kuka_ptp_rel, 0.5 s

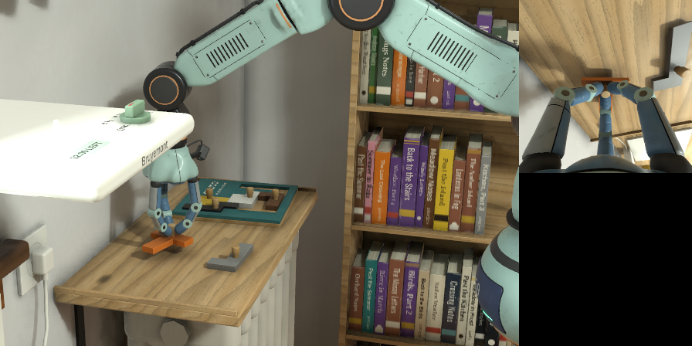R joints 5 44 70 1 57 -122, 599 -52 887, 0 1 -100, -44 90 1, 8, tips 0 -12 145, 11 6 145, -10 6 146. Torso joints 255. Camera 446 1364 1443, 0 -95 -31, -100 0 1

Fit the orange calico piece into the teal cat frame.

PTP_REL {A1 2.34, A2 -4.60, A3 3.95, A4 0.14, A5 1.10, A6 18.50}
GRIP(0.0)
